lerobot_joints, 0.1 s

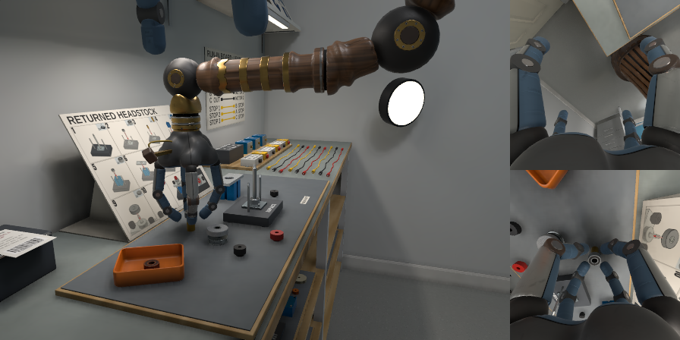R joints -1 17 6 71 -2 -87 60, 659 -275 55, -1 0 -100, 42 -91 -1, 38, tips 0 -29 179, 28 0 179, 0 29 179, -29 0 179. L joints -66 62 96 120 -63 -99 37, 559 205 368, 0 0 -100, 0 -100 0, 195, tips 0 110 179, 110 0 179, 0 -110 179, -110 0 179. Torso joints 681. Base. Camera 412 435 322, 14 -96 -23, -99 -15 0
{"right_j1.pos": -1.4, "right_j2.pos": 16.6, "right_j3.pos": 6.5, "right_j4.pos": 70.7, "right_j5.pos": -1.7, "right_j6.pos": -87.2, "right_j7.pos": 60.4, "right_grip.pos": 20, "right_thumb_x.pos": 0.0, "right_thumb_y.pos": -29.0, "right_thumb_z.pos": 178.8, "right_index_x.pos": 28.1, "right_index_y.pos": -0.4, "right_index_z.pos": 179.2, "right_middle_x.pos": -0.1, "right_middle_y.pos": 28.8, "right_middle_z.pos": 179.0, "right_ring_x.pos": -28.7, "right_ring_y.pos": -0.3, "right_ring_z.pos": 179.1, "left_j1.pos": -65.8, "left_j2.pos": 62.2, "left_j3.pos": 95.7, "left_j4.pos": 120.0, "left_j5.pos": -63.0, "left_j6.pos": -98.9, "left_j7.pos": 36.6, "left_grip.pos": 100, "left_thumb_x.pos": 0.0, "left_thumb_y.pos": 109.7, "left_thumb_z.pos": 178.9, "left_index_x.pos": 109.8, "left_index_y.pos": 0.0, "left_index_z.pos": 178.8, "left_middle_x.pos": 0.0, "left_middle_y.pos": -109.8, "left_middle_z.pos": 178.8, "left_ring_x.pos": -109.8, "left_ring_y.pos": 0.0, "left_ring_z.pos": 178.8, "t1.pos": 681.2, "forward.pos": 0.0, "left.pos": 0.0, "turn_left.pos": 0.0}

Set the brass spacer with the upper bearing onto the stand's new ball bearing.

{"right_j1.pos": -1.4, "right_j2.pos": 16.7, "right_j3.pos": 6.5, "right_j4.pos": 68.5, "right_j5.pos": -1.7, "right_j6.pos": -84.9, "right_j7.pos": 60.5, "right_grip.pos": 20, "right_thumb_x.pos": 0.0, "right_thumb_y.pos": -29.1, "right_thumb_z.pos": 178.7, "right_index_x.pos": 27.8, "right_index_y.pos": -0.4, "right_index_z.pos": 179.2, "right_middle_x.pos": -0.1, "right_middle_y.pos": 29.0, "right_middle_z.pos": 178.9, "right_ring_x.pos": -28.9, "right_ring_y.pos": -0.3, "right_ring_z.pos": 179.1, "left_j1.pos": -65.8, "left_j2.pos": 62.2, "left_j3.pos": 95.7, "left_j4.pos": 120.0, "left_j5.pos": -63.0, "left_j6.pos": -98.9, "left_j7.pos": 36.6, "left_grip.pos": 100, "left_thumb_x.pos": 0.0, "left_thumb_y.pos": 109.7, "left_thumb_z.pos": 178.9, "left_index_x.pos": 109.8, "left_index_y.pos": 0.0, "left_index_z.pos": 178.8, "left_middle_x.pos": 0.0, "left_middle_y.pos": -109.8, "left_middle_z.pos": 178.8, "left_ring_x.pos": -109.8, "left_ring_y.pos": 0.0, "left_ring_z.pos": 178.8, "t1.pos": 681.2, "forward.pos": -0.1, "left.pos": 0.0, "turn_left.pos": 0.0}
